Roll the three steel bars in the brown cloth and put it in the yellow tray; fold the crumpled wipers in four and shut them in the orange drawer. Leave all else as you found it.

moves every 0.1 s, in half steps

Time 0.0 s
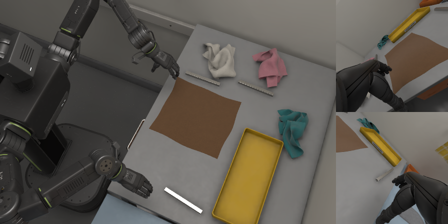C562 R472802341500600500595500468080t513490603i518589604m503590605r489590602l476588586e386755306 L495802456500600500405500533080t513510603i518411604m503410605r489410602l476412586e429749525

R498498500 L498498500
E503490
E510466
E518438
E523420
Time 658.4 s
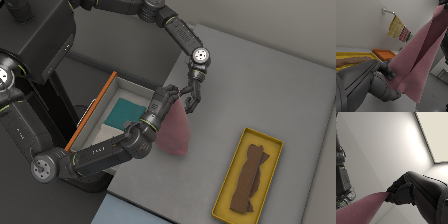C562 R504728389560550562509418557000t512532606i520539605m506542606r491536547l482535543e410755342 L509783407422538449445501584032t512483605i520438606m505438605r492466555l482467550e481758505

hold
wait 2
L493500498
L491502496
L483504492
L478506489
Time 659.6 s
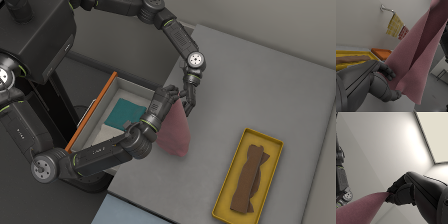C562 R504728389560550562509418557000t512532606i520539605m506542606r491536547l482535543e410755342 L504785404423538449445501584032t512483605i520438606m505438605r492466555l482467550e481760505

L483506490
L488504495
hold
hold
hold
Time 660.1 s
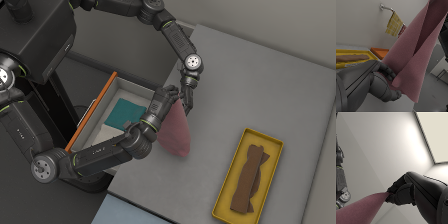C562 R504728389560550562509418557000t512532606i520539605m506542606r491536547l482535543e410755342 L502786403422538449445501584032t512483605i520438606m505438605r492466555l482467550e480761505

hold
hold
hold
hold
hold
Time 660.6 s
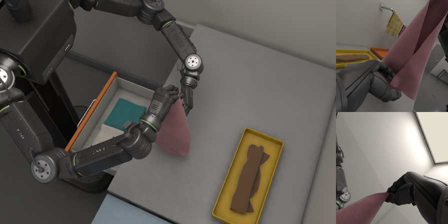C562 R504728389560550562509418557000t512532606i520539605m506542606r491536547l482535543e410755342 L502786403422538449445501584032t512483605i520438606m505438605r492466555l482467550e480761505

hold
hold
hold
hold
hold
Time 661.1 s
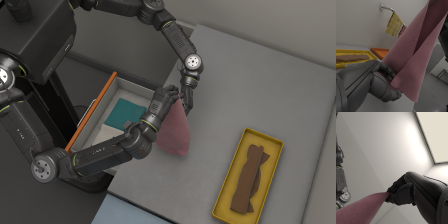C562 R504728389560550562509418557000t512532606i520539605m506542606r491536547l482535543e410755342 L502786403422538449445501584032t512483605i520438606m505438605r492466555l482467550e480761505

hold
hold
hold
hold
hold
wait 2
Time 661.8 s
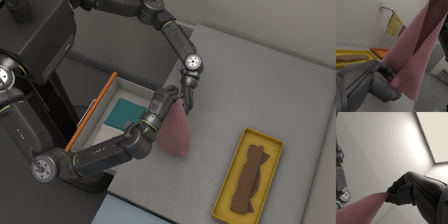C562 R504728389560550562509418557000t512532606i520539605m506542606r491536547l482535543e410755342 L502786403422538449445501584032t512483605i520438606m505438605r492466555l482467550e480761505

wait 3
L494498500t500497500i500503500m500502500
L492500500t501495499
L485500500t501490498i500505499m500504499r500500498l500500498
L479502500t500498500i500502500m500501500r499500500l500500499
L477504498t500501501m500501500r500500501l500501500
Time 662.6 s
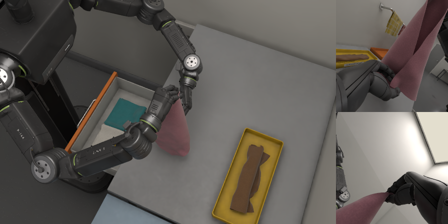C562 R504728389560550562509418557000t512532606i520539605m506542606r491536547l482535543e410755342 L501786403423538449445501584023t513477604i520442605m505441605r492466555l482467549e480761506

L477504498i500499500r500500501l500500501
L479504498t500502500
L483502499
hold
hold
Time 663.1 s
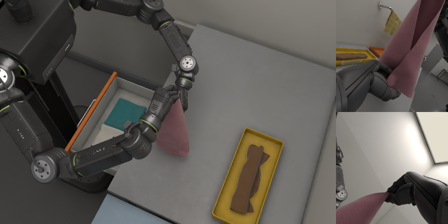C562 R504728389560550562509418557000t512532606i520539605m506542606r491536547l482535543e410755342 L497787402423538449445501584026t513480604i520441605m505441605r492466556l482467550e479762507

hold
hold
hold
hold
hold
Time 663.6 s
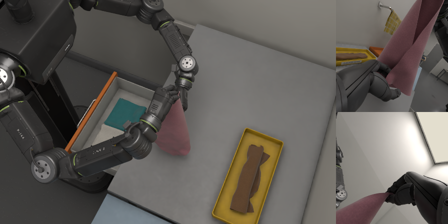C562 R504728389560550562509418557000t512532606i520539605m506542606r491536547l482535543e410755342 L497787402422538449445501584026t513480604i520441605m505441605r492466556l482467550e479762507

hold
hold
hold
hold
hold
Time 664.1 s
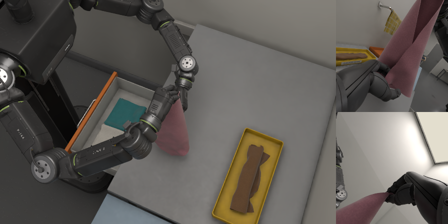C562 R504728389560550562509418557000t512532606i520539605m506542606r491536547l482535543e410755342 L497787402422538449445501584026t513480604i520441605m505441605r492466556l482467550e479762507

hold
hold
hold
hold
hold
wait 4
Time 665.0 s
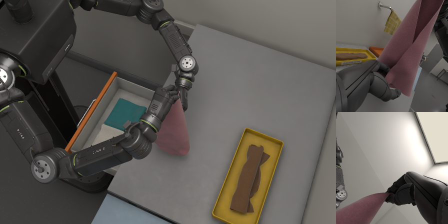C562 R504728389560550562509418557000t512532606i520539605m506542606r491536547l482535543e410755342 L497787402422538449445501584026t513480604i520441605m505441605r492466556l482467550e479762507

hold
hold
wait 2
Lt500495500i500504500m500505500
L498496501
Li500504500m500505500
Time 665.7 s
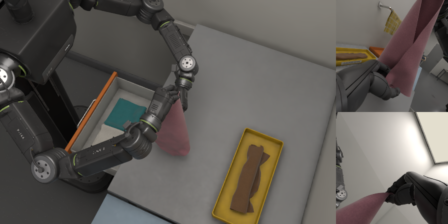C562 R504728389560550562509418557000t512532606i520539605m506542606r491536547l482535543e410755342 L497787402422538449445501584018t513476604i520445605m505445605r492466556l482467550e479762507

L499494498t500496500i500504500m500505500
L499494498t500497500i500504500m500505500
L499494498t500497500i500504500m500505500
Lt500496500i500505500m500505500
Lt500496500i500505500m500505500
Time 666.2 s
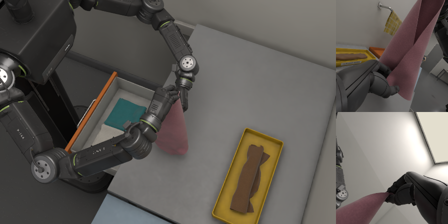C562 R504728389560550562509418557000t512532606i520539605m506542606r491536547l482535543e410755342 L497786402422538449445501584007t513471604i520451605m505452605r492466556l482467550e480762507

L498498501t500496500i500505500m500505500
Lt500496500i500505500m500505500
Lt500496500i500505500m500505500
Lt500496500i500505500m500506500
Lt500495500i500506499
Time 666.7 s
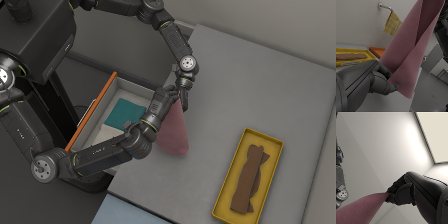C562 R504728389560550562509418557000t512532606i520539605m506542606r491536547l482535543e410755342 L497786402422538449445501584000t513468605i520457606m505457606r492466556l482467550e480762507

Lt500493500m500505499
Lt500492499
Lt500492497i499504498m499506497
Lt500486495i498507497m498508495r500500498l500500498
Lt500484495i497508497m498509495l501500498
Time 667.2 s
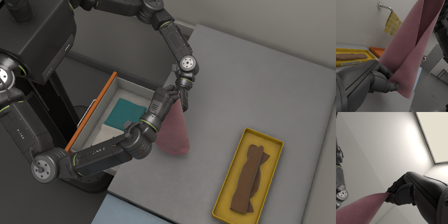C562 R504728389560550562509418557000t512532606i520539605m506542606r491536547l482535543e410755342 L497786402422538449445501584000t513467606i521459605m505459607r492466555l482467549e480762507

Lr500500497
Ll501499498
Lr500500498
Lr500500498l500500498
Lr500500498l500500498
Lr500500498
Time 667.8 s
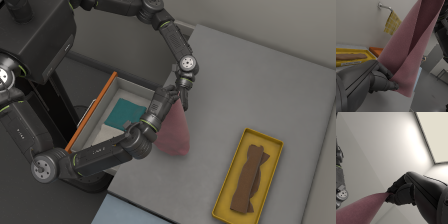C562 R504728389560550562509418557000t512532606i520539605m506542606r491536547l482535543e410755342 L497786402422538449445501584000t513466606i521459605m504460606r492466552l482466546e480762507

Lr500500498l500500498
Lr500500498
Lr500499498l500499498
hold
hold
Lr500499499l500499499
hold
hold
Lr499499499
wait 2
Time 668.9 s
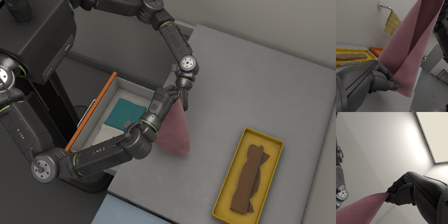C562 R504728389560550562509418557000t512532606i520539605m506542606r491536547l482535543e410755342 L497786402422538449445501584000t513466606i521459605m504460606r491464547l482465543e480762507

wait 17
Re495482491
Re489456476
R496498501e482434466
Re481420464
Re481416468
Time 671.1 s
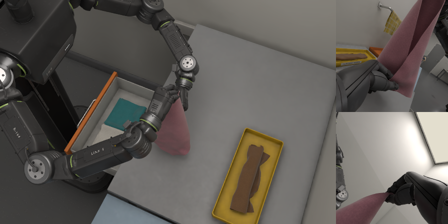C562 R504728390560550563509418557000t512532606i520539605m506542606r491536547l482535543e408747337 L497786402422538449445501584000t513466606i521459605m504460606r491464547l482465543e480762507

Re487410475
Re489414482
Re494414487
Re496414495 Le500502494
Re501414502
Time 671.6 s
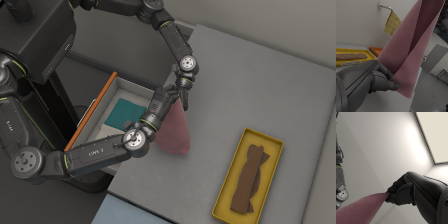C562 R504728389560549563509418556000t512532606i520539605m506542606r491536547l482535543e405730333 L497786402422538449445501584000t513466606i521459605m504460606r491464547l482465543e480762507

Re502414508
Re506412515
R498498499498502501500e505418517 L499496502502500499500
R495498497496506501500e497438511 L498492507503498497500
R491498496493514504500e485462500 L500486515506498492500
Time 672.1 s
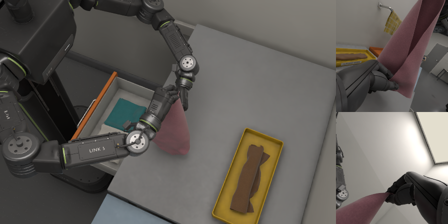C562 R504728389561550562509418557000t512532606i520539605m506542606r491536547l482535543e405714335 L497786402423538449445500584000t513466606i521459605m504460606r491464547l482465543e480761507

R482498497489522505500 L500478523511496487500
R478498496485528506500 L502472529515494481500
R476498494483532507500 L503466534519494478500
R476498494482534509500 L504464536521494478500
R476500494482534509500 L504464536521494478500
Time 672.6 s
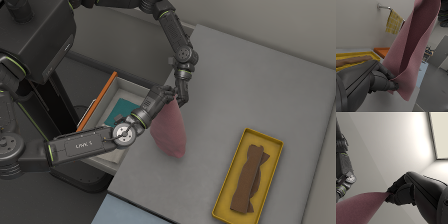C562 R501728387568557546523424561000t512532606i520540605m506542606r491536547l482535543e397710332 L498782407430552451442499582000t513467606i521459605m504460606r491464547l482465543e482753514

R476502494482534509500 L504464536521494478500
R476504494482534509500 L504464536519494478500e506436529
R476504494482534511500 L503464534519494478500e505434526
R476504496483534515500 L502466531519494480500
R479504498486534516500 L501468527521494479500
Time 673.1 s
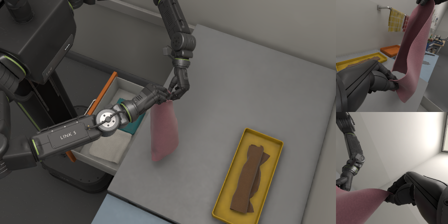C562 R497729385571566522543434562000t512533606i520540605m506542606r491536547l482535543e389706330 L500776414441567456438497579000t513467606i521459605m504460606r491464547l482465543e483740521

R481506497486534518500 L501468525522494481500
R481508497487534520500 L500468523522494481500
R480510495485532521500e495454518 L500468523522494481500
R480510495485532521500e500456521 L500468523522494481500
R478510496485532521500e502458522 L500468523520496482500
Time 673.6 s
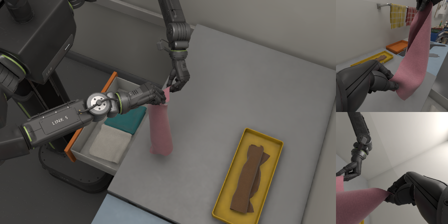C562 R493732384565576500564446555000t512533606i520540605m506542606r491536547l482535543e387698333 L500770418452580464434494575000t513467606i521459605m504461606r491464547l482465543e482730523

R478510496487534520500e505456526 L500470523520496482500
R481512497487534520500e510454528 L500468521520496482500
R481512497487534520500e516454533 L500470523522494481500
R482514497487532520500e518456534 L500468521522494481500
R482514497487532520500e520458536 L500470521522494481500
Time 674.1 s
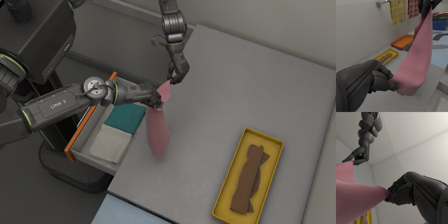C562 R489734382551583480581460543000t512533606i520540605m506542607r491536547l482535543e388689338 L501765423463589474431492572000t513466606i521459605m504461606r491464547l482465543e482723524

R482516497491532521500e522464535 L499472517520496482500
R482518497496532522500e525476528 L498476515520496484500
R482520495498534523500e527488522 L497478513521496486500
R482522495501534525500 L497478511521496486500
R482524497501532525500 L497478511521496486500
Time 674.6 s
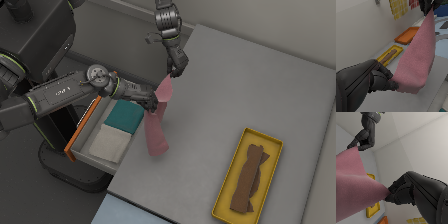C562 R486738381535588469592473527000t512533606i520540605m506542607r491536547l482535543e392685343 L502761426473595485428490569000t513466606i521459605m504461606r491464547l482465543e481717523

R482524497501532525500 L497478511521496486500
R483524499501532525500 L497478513520496484500
R482522497501532525500 L497478513523496485500
R482524497501532525500 L497478511523496485500
R484524496501532525500 L497478511521496486500
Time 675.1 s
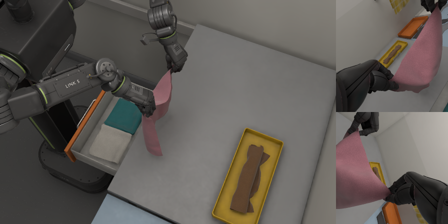C562 R483743380512593465599489505000t513533605i520540605m506542607r491536547l482535543e398682349 L502757429483598498425488565000t513466606i521459605m504461606r491464547l482465543e481712520

R484526496501532525500 L497478511521496486500e496462478
R484524496501532525500 L497478511520496484500e494458479
R484526496500532523500 L497478513520496484500e492452477
R484524496500532523500 L497478511521496486500e492456477
R486520496499528519500e529494529 L496482509517496487500e490460478
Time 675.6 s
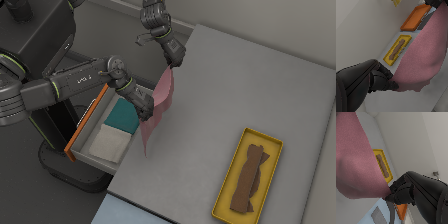C562 R479749379487593466598507482000t513534605i520540605m506542607r491536547l482535543e405681354 L502753432493599513422487561000t513466606i521459605m504461606r491464547l482465543e480704517

R489516497500522516500e523492529 L498486507514496490500e491466482
L497490505
hold
hold
L498498501502500499500
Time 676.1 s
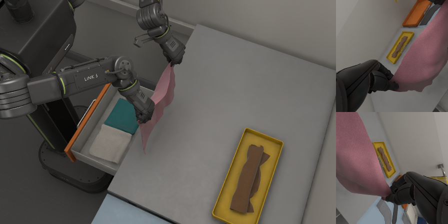C562 R478751379477592468595514472000t513534605i521540605m506542607r491536547l482535543e407680358 L502751433497598519420487559000t513466606i521459605m504461606r491464547l482465543e479700515

hold
hold
hold
hold
hold
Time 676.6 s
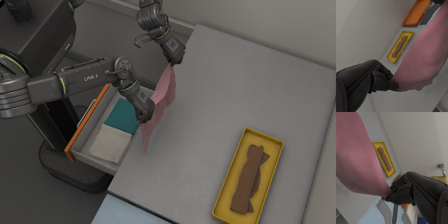C562 R478751379477592468595514472000t513534605i521540605m506542607r491536547l482535543e407680358 L503751433497598519420486558000t513466606i521459605m504461606r491464547l482465543e479699514

R498498501
hold
hold
hold
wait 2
R487500504 L487500506
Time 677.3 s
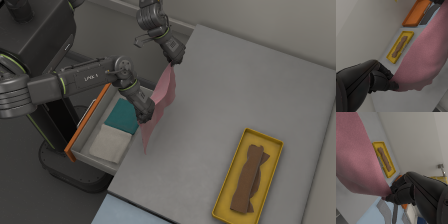C562 R478751379477592468595514472000t513534605i521540605m506542607r491536547l482535543e407680358 L503751433497598519420486558000t513466606i521459605m504461606r491464547l482465543e479699514

R476502509501500502500 L474502511502500501500e493488506
R457506518502500506500 L458506520503500503500e486476510
R442508524504500507500 L443506526505500505500e479466512
R431510530505500509500 L434510531506500507500e475462515
R427510529505502509500 L429510535508500508500e473460514
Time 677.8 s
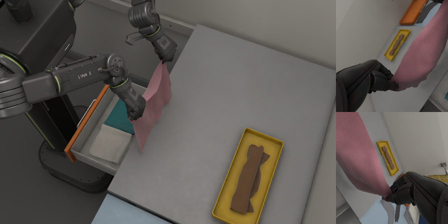C562 R470752382475592469595517473000t513534605i521540605m506542607r491536547l482535543e405678357 L495752437496598521420484558000t513466606i521459605m504461606r491464547l482465543e476695517

R427512529505502509500 L429512535508500508500e472460512
R431514528505502509500 L431514534508500508500e479470512
R437522526505500509500 L438522530506500507500e486484510
R446530523 L447530525506500507500
R457546518504500505500 L460546520
